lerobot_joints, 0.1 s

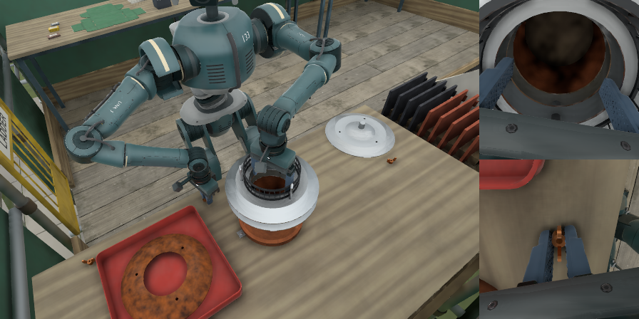R joints 75 64 -114 128 -120 66 -29, 296 -246 13, 0 0 -100, -98 -20 0, 14. L joints 97 -6 -97 65 -81 85 0, 476 -100 206, 0 -1 -100, -94 -33 0, 97. Torso joints 383. Base. Camera 871 -412 829, -60 33 -73, 54 84 -7
{"right_j1.pos": 75.5, "right_j2.pos": 63.5, "right_j3.pos": -114.0, "right_j4.pos": 128.0, "right_j5.pos": -120.0, "right_j6.pos": 66.1, "right_j7.pos": -29.4, "right_grip.pos": 13, "left_j1.pos": 96.7, "left_j2.pos": -6.0, "left_j3.pos": -96.9, "left_j4.pos": 64.7, "left_j5.pos": -80.7, "left_j6.pos": 85.5, "left_j7.pos": -0.4, "left_grip.pos": 88, "t1.pos": 382.9, "forward.pos": 0.0, "left.pos": 0.0, "turn_left.pos": 0.0}

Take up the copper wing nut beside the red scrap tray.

{"right_j1.pos": 75.5, "right_j2.pos": 63.5, "right_j3.pos": -114.0, "right_j4.pos": 128.0, "right_j5.pos": -120.0, "right_j6.pos": 66.1, "right_j7.pos": -29.3, "right_grip.pos": 0, "left_j1.pos": 96.7, "left_j2.pos": -6.0, "left_j3.pos": -96.9, "left_j4.pos": 64.8, "left_j5.pos": -80.7, "left_j6.pos": 85.5, "left_j7.pos": -0.4, "left_grip.pos": 80, "t1.pos": 382.9, "forward.pos": 0.0, "left.pos": 0.0, "turn_left.pos": 0.0}
